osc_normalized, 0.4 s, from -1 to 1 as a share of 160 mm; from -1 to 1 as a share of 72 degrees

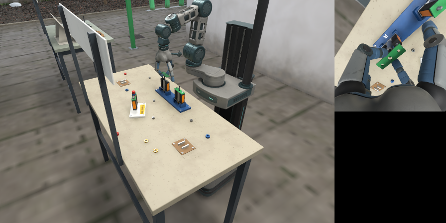R 326 -178 148, 0 0 -100, 99 -10 0, 19, tips 0 -20 156, 97 0 156, 0 18 157, -98 0 156. Base. Camera 1042 829 732, -48 -66 -58, -80 60 -2

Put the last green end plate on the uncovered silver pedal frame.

[0.001, -0.003, -0.117, 0.000, -0.001, 0.007, 0.95, 0.000, 0.000, 0.000, 0.000, 0.000, 0.000, 0.000, 0.000, 0.000, 0.000, 0.000, 0.000, 0.000, 0.000, 0.000]
